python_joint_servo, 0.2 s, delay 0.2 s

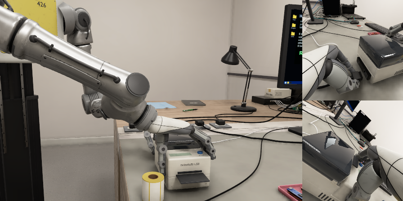R joints 72 27 -92 61 -122 10 -151, 732 44 813, 25 18 -95, 66 69 30, 104, tips 8 -12 132, 25 119 132, 7 113 134, -11 115 130. L joints 2 11 -30 105 -21 -60 93, 591 146 781, 41 -45 -80, -74 -67 -1, 9, tips 16 -32 134, 17 -67 135, 7 -49 67, -11 -47 60. Torso joints 758. Camera 980 -478 1063, -56 82 -16, 83 56 1
right.servo_j([1.253, 0.477, -1.611, 1.070, -2.129, 0.177, -2.633])
right.gripper.move(0.104)
right.move_thumb(0.008, -0.012, 0.132)
right.move_index(0.025, 0.119, 0.132)
right.move_middle(0.007, 0.113, 0.134)
right.move_ring(-0.011, 0.115, 0.130)
left.servo_j([0.029, 0.190, -0.517, 1.836, -0.370, -1.045, 1.618])
left.gripper.move(0.009)
left.move_thumb(0.016, -0.032, 0.134)
left.move_index(0.017, -0.067, 0.135)
left.move_middle(0.007, -0.049, 0.067)
left.move_ring(-0.011, -0.047, 0.060)
torso.move(0.758)

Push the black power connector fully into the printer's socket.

right.servo_j([1.253, 0.475, -1.614, 1.066, -2.128, 0.177, -2.633])
right.gripper.move(0.098)
right.move_thumb(0.009, 0.036, 0.134)
right.move_index(0.023, 0.087, 0.139)
right.move_middle(0.007, 0.101, 0.135)
right.move_ring(-0.011, 0.106, 0.132)
left.servo_j([0.063, 0.208, -0.550, 1.816, -0.370, -1.062, 1.664])
left.gripper.move(0.000)
left.move_thumb(0.017, -0.053, 0.128)
left.move_index(0.020, -0.048, 0.128)
left.move_middle(0.007, -0.049, 0.068)
